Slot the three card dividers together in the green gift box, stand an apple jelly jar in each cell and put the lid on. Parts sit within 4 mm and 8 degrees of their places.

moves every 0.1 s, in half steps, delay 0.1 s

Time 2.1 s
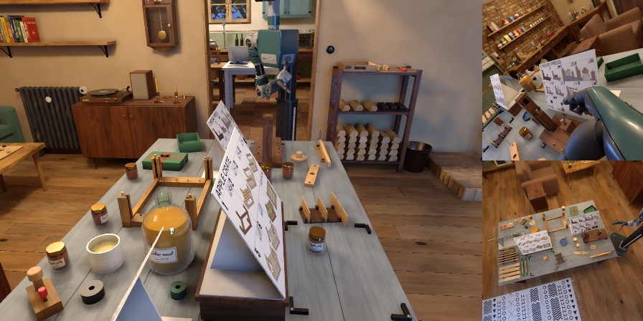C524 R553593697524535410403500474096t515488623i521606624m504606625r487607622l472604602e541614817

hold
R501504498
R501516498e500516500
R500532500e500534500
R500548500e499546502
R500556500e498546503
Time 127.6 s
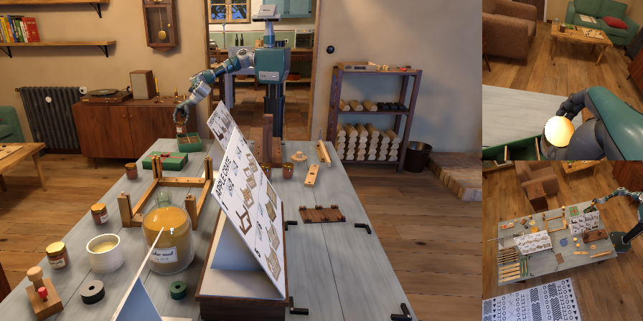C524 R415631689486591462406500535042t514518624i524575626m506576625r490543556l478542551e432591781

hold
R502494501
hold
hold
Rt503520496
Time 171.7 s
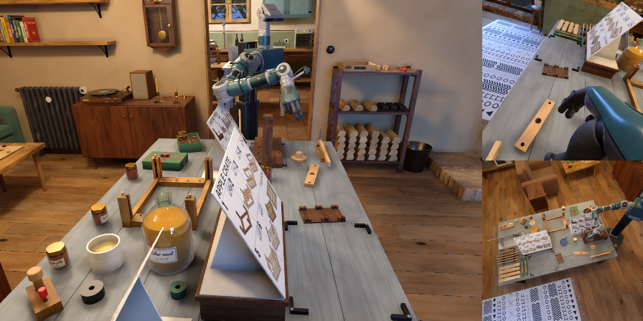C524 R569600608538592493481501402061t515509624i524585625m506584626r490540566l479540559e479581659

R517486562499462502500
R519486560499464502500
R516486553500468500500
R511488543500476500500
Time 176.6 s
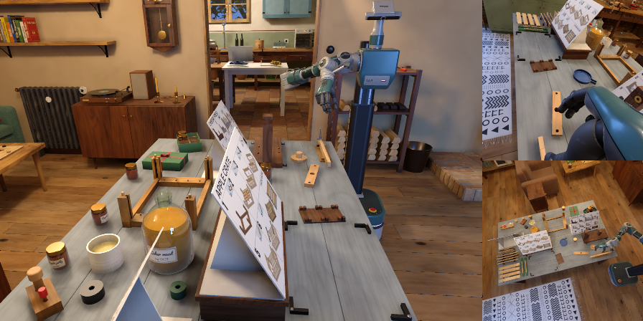C524 R607595616529592475435500424061t515509624i524585625m506584626r490540566l479540559e573579716

B542528461
B547532456
B551534452
B555536449
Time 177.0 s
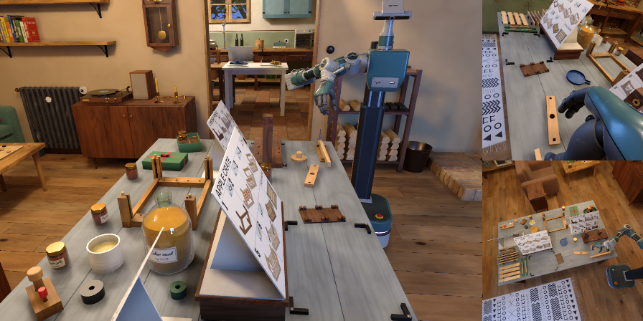C524 R602595608526593473428500431061t515509624i524585625m506584626r490540566l479540559e578579711

B558537446
B560538445
B560539444
B559539445
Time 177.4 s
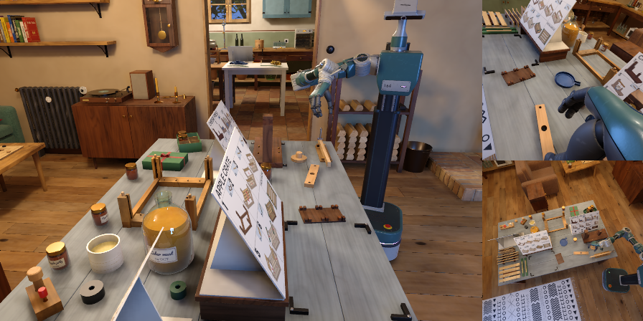C524 R593595597522593469418500442061t515509624i524585625m506584626r490540566l479540559e585579704

B557537446
B554535450
B550533453
B545530457
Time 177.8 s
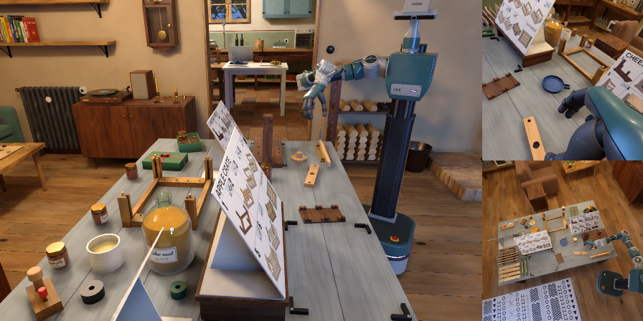C524 R583595589517593466410500455061t515509624i524585625m506584626r490540566l479540559e591579696

B540527462
B534523469
B526518476
B518513482
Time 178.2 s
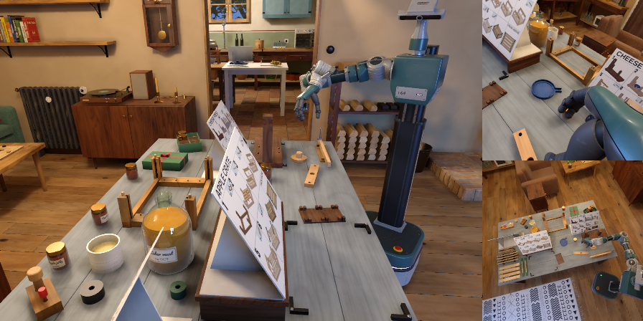C524 R574595583513593464406500466061t515509624i524585625m506584626r490540566l479540559e594579689

B510507489
hold
hold
hold
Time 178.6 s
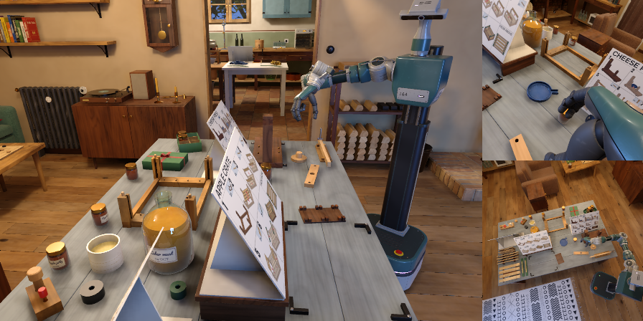C524 R571595582512593464405500469061t515509624i524585625m506584626r490540566l479540559e595579687

hold
hold
hold
hold
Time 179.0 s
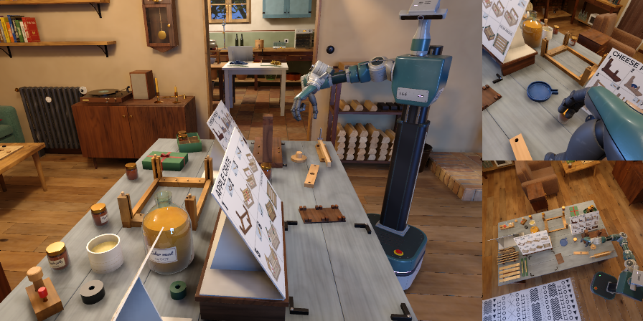C524 R571595582512593464405500469061t515509624i524585625m506584626r490540566l479540559e595579687

hold
R492504497500508500500
R481512492500516500500
R470520486500524500500
R463524486502530501500
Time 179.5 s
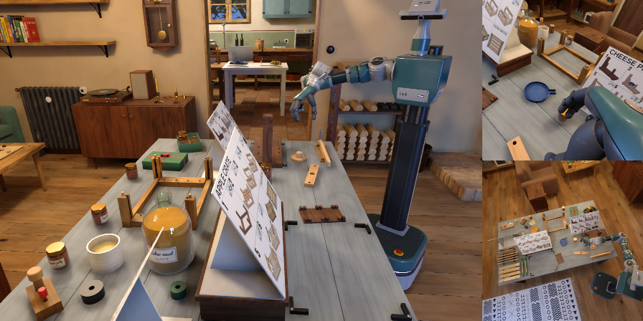C524 R569596582510592463403500474061t515509624i524585625m506584626r490540566l479540559e595580685

R459526485502534501500
R456528486502536501500
R458528487500538500500
R459526488499540502500
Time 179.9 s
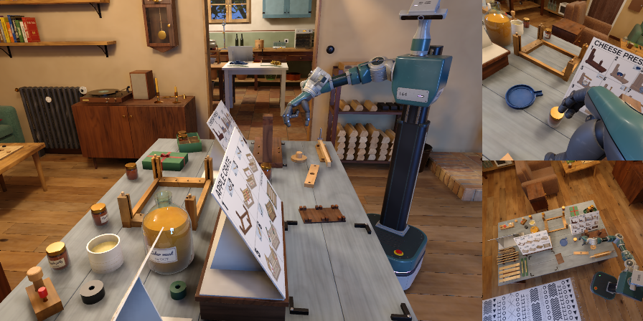C524 R560602578502593463400500496061t515509624i524585625m506584626r490540566l479540559e594584676

R462526488500538503500
R465526487502538501500
R467524488502538501500
R468524490502538501500
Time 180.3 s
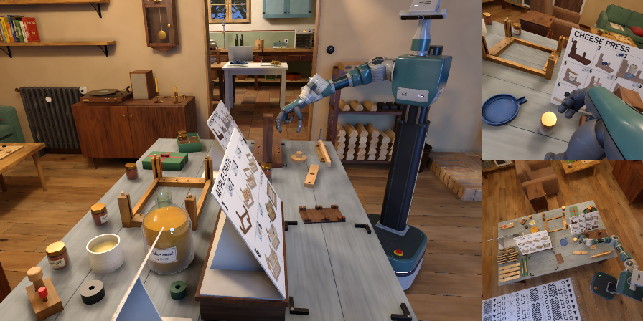C524 R551608576492593464403500524061t515509624i524585625m506584626r490540566l479540559e594588666

R464528492502538501500e502506450
R460534491500538500500
R458536490499538502500
R461538492499538502500
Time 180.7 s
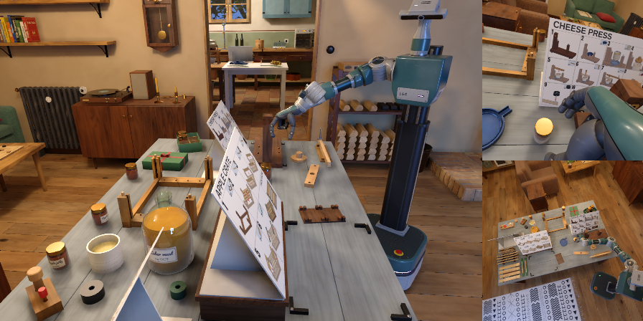C524 R543614574483593468413500549061t515509624i524585625m506584626r490540566l479540559e595590655

R469534495502538501500
R476532500502540501500
R482530502500538500500
R485530504500538500500
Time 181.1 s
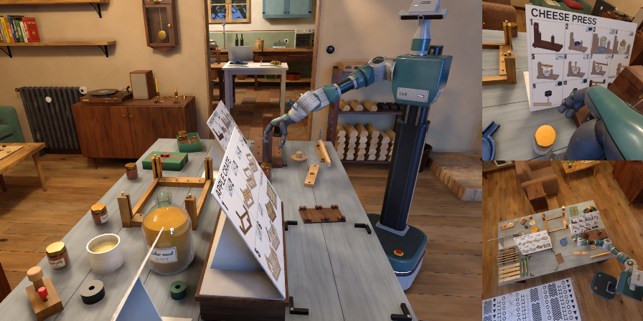C524 R535622572475593474429500570061t515509624i524585625m506584626r490540566l479540559e597592644

R485528504500538500500
R486528502502538501500
R488526503502534501500
R490522503502528501500
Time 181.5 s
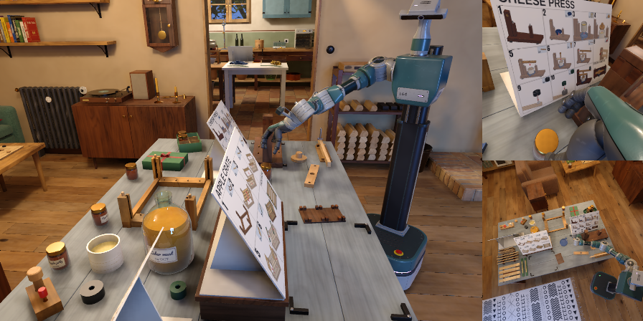C524 R531628573469593482451500587061t515509624i524585625m506584626r490540566l479540559e600592632

R495520504499520502500
R499516502499512502500
R500510503
hold
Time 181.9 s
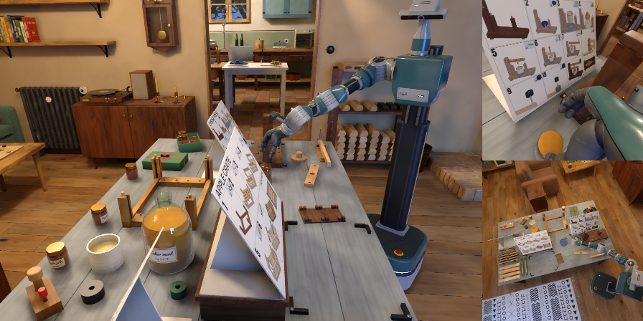C524 R529633574466593487464500593061t515509624i524585625m506584626r490540566l479540559e602590625

hold
R504498501
R504502501
R504516498
R503532492
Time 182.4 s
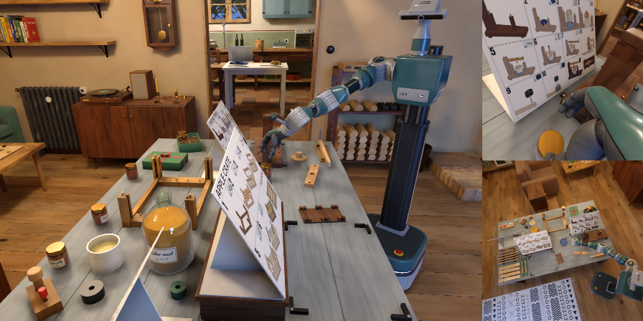C524 R529634574466593488465500594061t515509624i524585625m506584626r490540566l479540559e602590625

R503544495501500498500
R505546496
R504540501
R504530501
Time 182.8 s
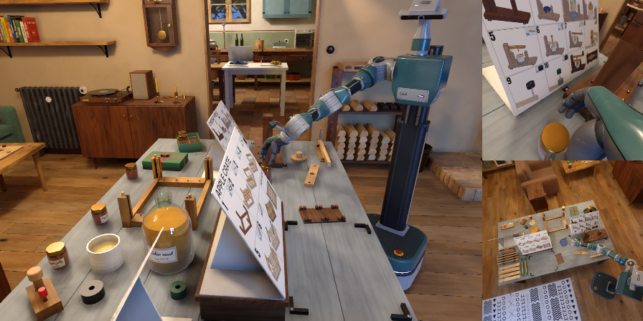C524 R529642573467594488465500594061t515509624i524585625m506584626r490540566l479540559e605592621

R503514502
hold
hold
R502498501t500503500i500497500m500497500
R503500500499500502500t500509500i500491500m500491500
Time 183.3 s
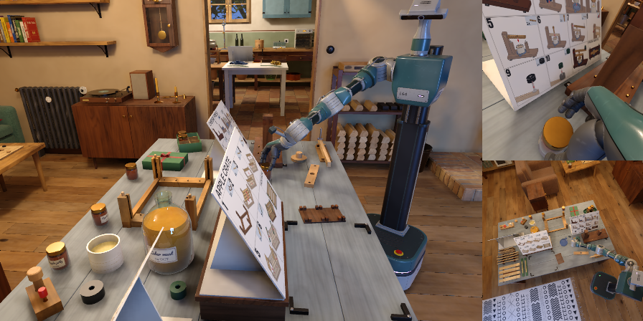C524 R529646573467594488465500594061t515509624i524585625m506584626r490540566l479540559e606593620

Rt500512500i500488500m500488500
R504500501t500511500i500488500m500487500
Rt500503500i500496500m500499499
Rt501507499i499499500m500497498r500500499
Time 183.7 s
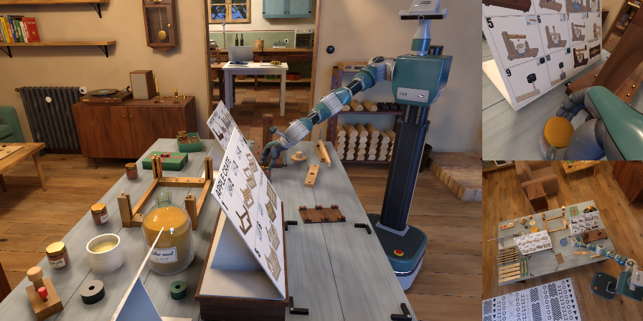C524 R529646573466593488465500594044t514516625i524575625m506575626r490540566l479540559e606593620

Rt502515497i499496499m500494497r500500497l500500497
Rt502520496i499492498m500490497
Ri499491498r500500497
Rt501520496i499489498m499488497r500500497l501500498
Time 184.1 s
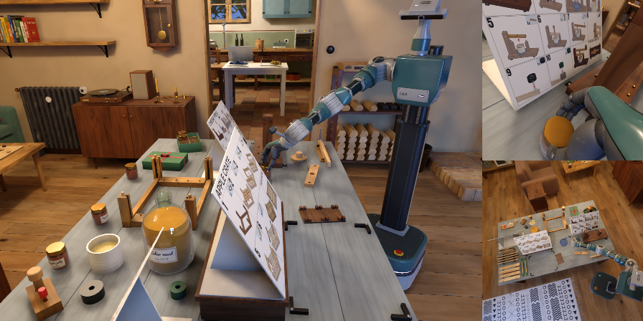C524 R529647572466593487465500594042t515518624i524575625m507576625r490540564l479540557e606593620

Rr500500497l501501498
Rr500500497l500501498
hold
R505498503r500501497l500500498
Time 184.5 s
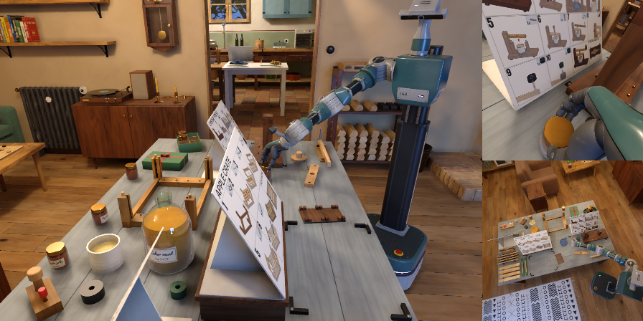C524 R529647572466593487465500594042t515518624i524575625m506575625r490540560l479541554e606593620

hold
Rl500501498
Rr499501498l500501498
hold
R504486501
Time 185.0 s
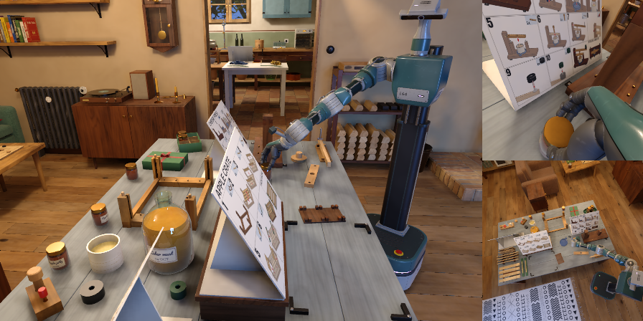C524 R529647573466593487465500594042t515518624i524575625m506575625r490541557l478542552e606593620

R504464501r500502499
R503434500e482478512
R504408501
R511400495500498500500
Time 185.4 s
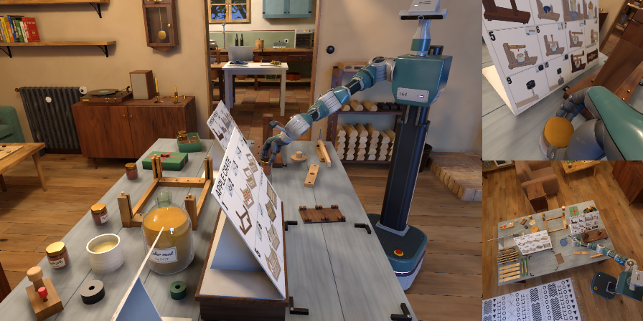C524 R529638573466593488465500594042t515518624i524575625m506575625r490543556l478542551e604592622

R523406485500490500500
R535426471500480500500
R544450463500468500500
R550470457500462500500
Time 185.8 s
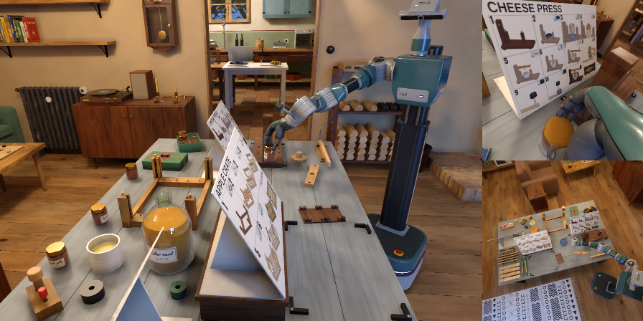C524 R534621569468593484456500590042t515518624i524575625m506575625r490543556l478542551e601588626

R554478455500460500500e496508517
R557478452500460500500e496502509
R555478451500460500500e498502506
R559478451500460500500e499504504
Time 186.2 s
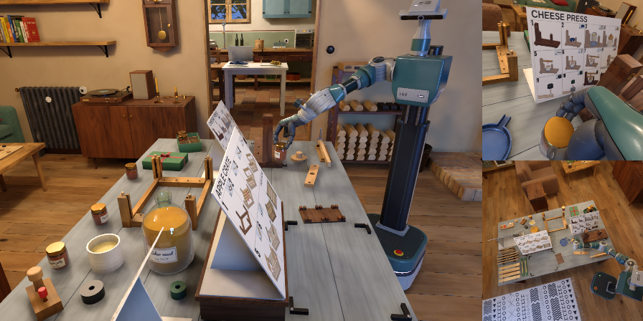C524 R545617559473593476433500574042t515518624i524575625m506575625r490543556l478542551e600590630

R563478454500460500500e499504504
R572476458500460500500e500504507
R580476461500460500500e500506507
R590474466500460500500e500506507
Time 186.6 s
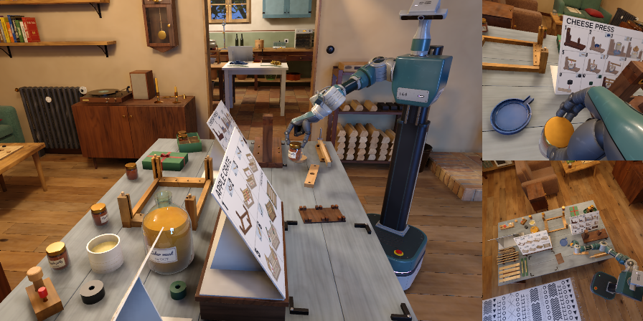C524 R558613550481593469415500552042t515518624i524575625m506575625r490543556l478542551e600591631

R599474472501460498500e501508506
R601474479501460498500e501506506
R596478483500462500500e501506508
R585480487498462499500e500504510
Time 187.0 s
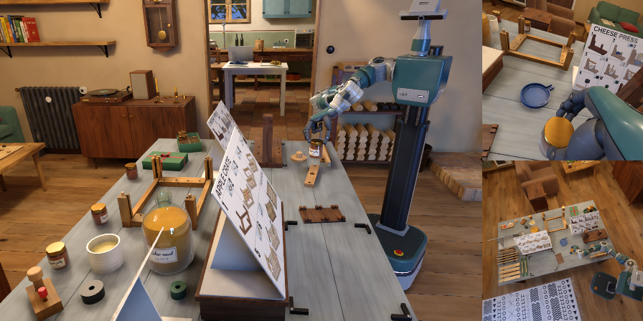C524 R578608545490594466403499526042t515518624i524575625m506575625r490543556l478542551e600592633

R580482491498460499500t500521496m501490498e499504512
R579482493500460500500e497504510
R582482495500460500500e497502508
R584480496501460498500
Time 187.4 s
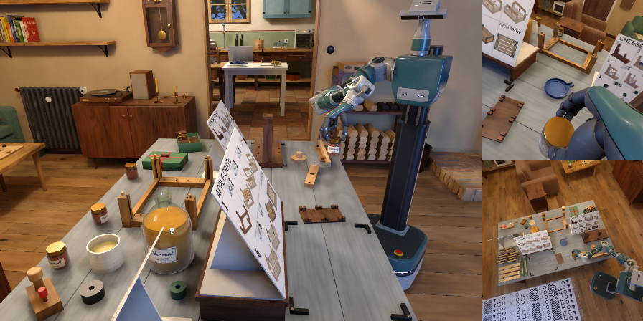C524 R594605543500593464400499499042t513518624i524575625m507575626r490543556l478542551e600593635

R587480498501460498500
R590480498500460500500t503520496m499488497
R593480500500460500500
R598480501500460500500
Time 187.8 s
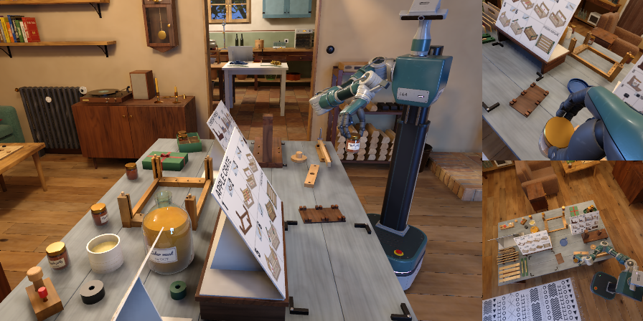C524 R612601543510593466404499471042t513518624i524574625m507575626r490543556l478542551e600594635

R601480503500460500500e504498488
R599480502500462500500e504496483
R591482504501464498500e506498482
R576486503501472498500e507500480
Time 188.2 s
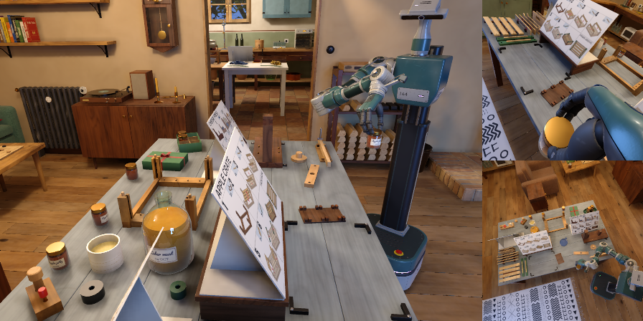C524 R632597544518594470416499446042t514518624i524574625m506575626r490543556l478542551e601593632

R558488505500480500500t503521496
R536490504500488500500
hold
R506498499
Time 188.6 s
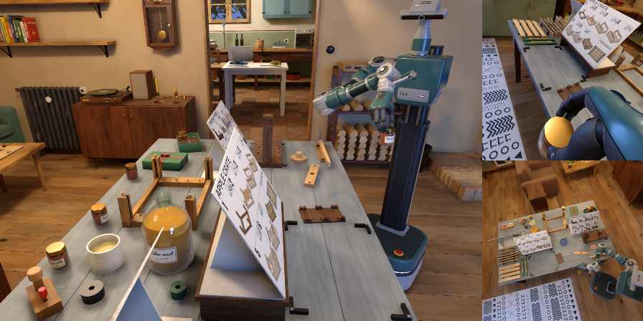C524 R642596545522594473424500435042t514517624i524574625m506575626r490543556l478542551e602593628

hold
R503498500500498500500
hold
R502498501
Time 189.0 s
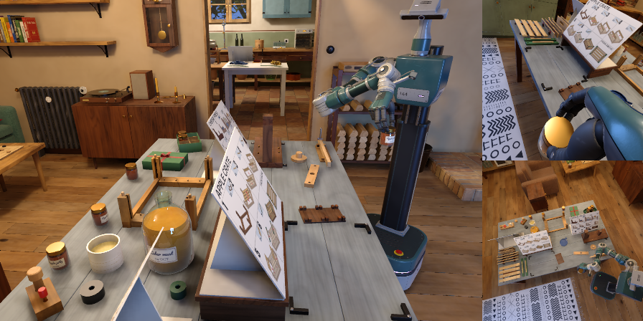C524 R643596545523594473424500435042t514517624i524574625m506575626r490543556l478542551e602593628

hold
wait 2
R503500500
hold
hold
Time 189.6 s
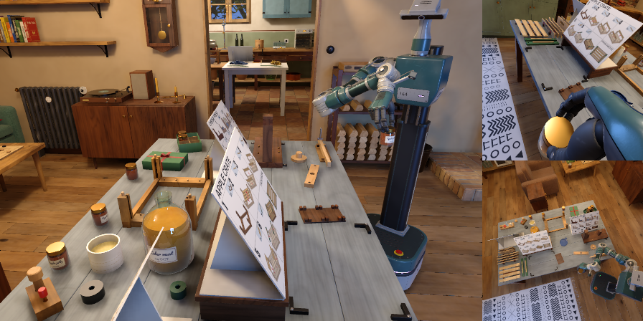C524 R642596545523594473424500435042t514517624i524574625m506575626r490543556l478542551e602593628

R503498500
hold
B499499500
B495495503
B487488508
B478478515
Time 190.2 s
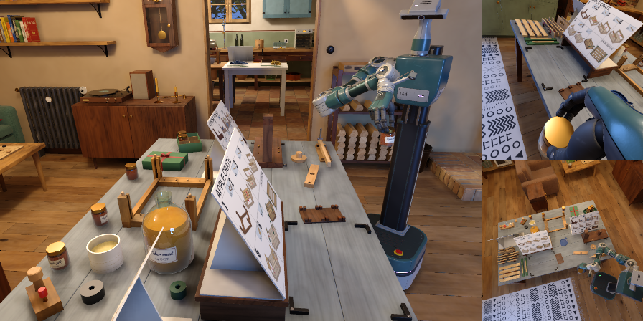C524 R642596545523594473424500435042t514517624i524574625m506575626r490543556l478542551e602593629

B469469520
B462462525
B457457528
B454453531
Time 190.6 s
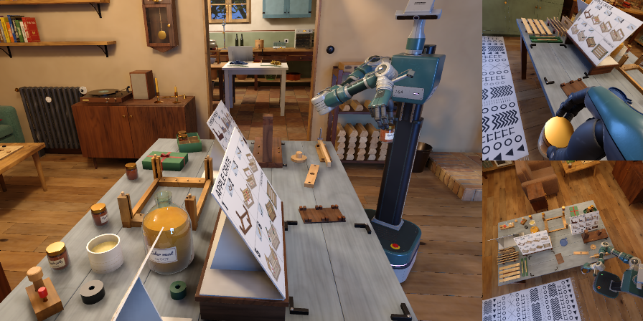C524 R647596558524594474428500431042t514517624i524574625m506575626r490543556l478542551e602593639

B452451532
B452451532
B454454530
B458458527
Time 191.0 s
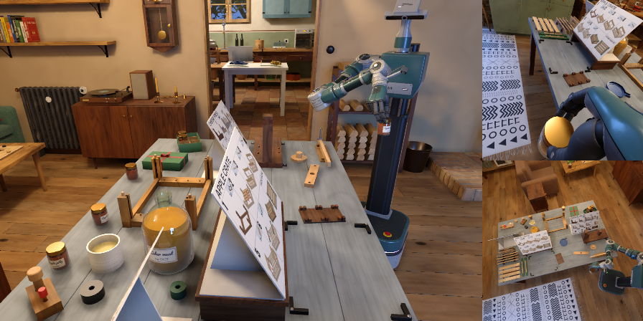C524 R653596580527593477434500424042t515517624i524574625m506575626r490543556l478542551e601593656

B464464523
B472471519
B480480514
B489490508
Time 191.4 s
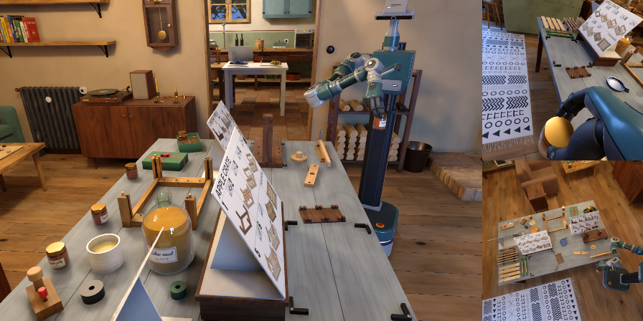C524 R656596598528593478440500420042t514517624i524574625m506575626r490543556l478542551e599593670

B495495504
B496492504
B492483509
B487472514
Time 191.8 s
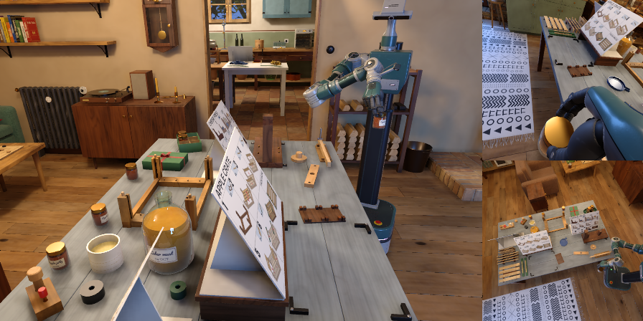C524 R657596600528594479441500419042t515517624i524574625m506575626r490543556l478542551e598593673

B482463518
B478455522
B475450525
B474446528
